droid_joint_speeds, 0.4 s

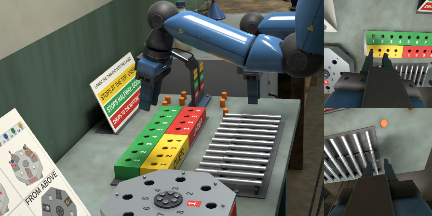R joints 1 -20 111 0 -91 4, 308 -220 77, 0 0 -100, -9 -100 0, 34. L joints -11 11 99 1 -95 -4, 547 123 197, 26 -7 -96, -25 -97 0, 28. Torso joints 827. Base. Camera 219 1328 681, 22 -90 -37, -98 -21 -8

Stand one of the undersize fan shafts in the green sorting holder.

[-0.15, -0.03, -0.04, 0.00, 0.08, 0.17, 0.63, 0.00, 0.00, -0.01, 0.00, 0.00, 0.00, 0.70, 0.000, 0.000, 0.000, 0.000]
